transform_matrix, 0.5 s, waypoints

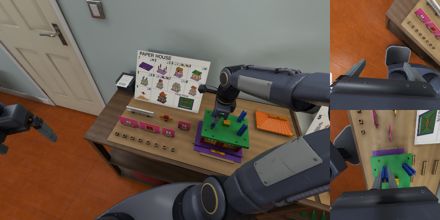R 337 -335 210, 0 0 -100, 84 -55 0, 15. L 324 278 362, 0 0 -100, 0 -100 0, 110. Base. Camera 44 -22 727, 60 -18 -78, -29 -96 0
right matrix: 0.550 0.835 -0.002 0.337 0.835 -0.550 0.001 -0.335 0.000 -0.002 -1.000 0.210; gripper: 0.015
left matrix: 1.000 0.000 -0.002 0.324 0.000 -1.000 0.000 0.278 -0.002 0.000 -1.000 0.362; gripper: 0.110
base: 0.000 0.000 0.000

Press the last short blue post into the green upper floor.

right matrix: 0.555 0.832 0.001 0.337 0.832 -0.555 -0.003 -0.335 -0.002 0.003 -1.000 0.196; gripper: 0.000
left matrix: 1.000 0.000 -0.003 0.324 0.000 -1.000 0.002 0.278 -0.003 -0.002 -1.000 0.362
base: 0.000 0.000 0.001
